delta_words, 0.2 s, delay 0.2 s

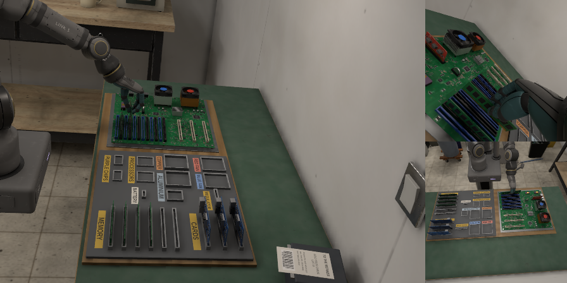R -149 710 1377, 0 100 0, 99 0 12, 0, tips 12 35 104, 20 45 105, 7 46 105. Base. Camera 798, 7 49 87, 99 -13 0

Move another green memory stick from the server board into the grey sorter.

R right 10 up 2 near 29 tipaway 0 open 1t502511497i498496499m498494497 B500500500
